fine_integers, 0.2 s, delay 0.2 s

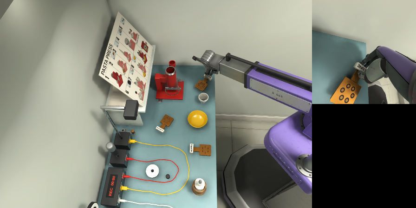R 654 109 827, -10 25 -96, 36 -89 -27, 14, tips 15 33 122, 24 62 123, 6 62 122, -8 28 65, -17 31 56. Base. Camera -31 706 1992, 50 -16 -85, -48 -87 -12
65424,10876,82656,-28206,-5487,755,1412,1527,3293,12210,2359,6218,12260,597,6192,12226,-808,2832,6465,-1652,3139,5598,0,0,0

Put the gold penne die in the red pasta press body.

63928,12039,82853,-28606,-1404,196,0,1791,5804,11084,2145,5082,11878,539,4977,11676,-832,2839,6410,-1590,3151,5653,5,9,0
